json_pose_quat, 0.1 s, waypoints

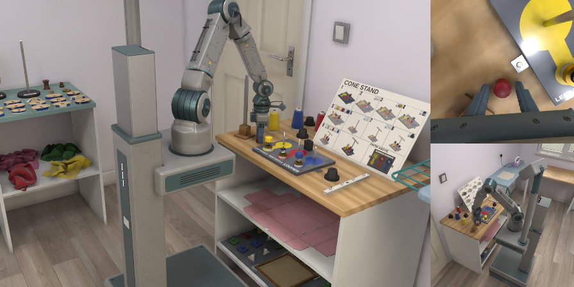R 447 89 778, -2 0 -100, -51 -86 1, 44. Base. Camera -705 -1329 1524, 50 77 -39, 84 -54 1
{"arm": {"position": [0.447, 0.089, 0.778], "rotation": [0.001, 0.965, -0.262, -0.008], "gripper": 0.044}, "base": [0.000, 0.000, 0.000]}

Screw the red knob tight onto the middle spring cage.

{"arm": {"position": [0.447, 0.090, 0.775], "rotation": [0.000, 0.964, -0.267, -0.004]}}
